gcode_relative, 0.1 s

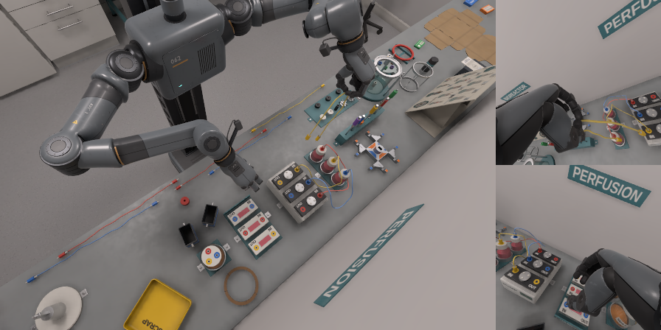R 543 -84 1048, 1 30 -95, 100 -1 0, 32, tips 17 22 123, 26 72 125, 6 71 124, -13 41 66. L 559 265 1232, -1 1 -100, -95 -31 0, 0, tips 18 -39 108, 24 -51 110, 6 -45 65, -13 -42 58. Base. Camera 723 -299 1780, -27 29 -92, 63 77 6

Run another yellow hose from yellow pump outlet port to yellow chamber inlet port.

T1 G91 G1 X0.0 Y0.0 Z0.0 A0.0 B0.0 C0.0 S32.0
T2 G91 G1 X2.4 Y-21.2 Z-0.5
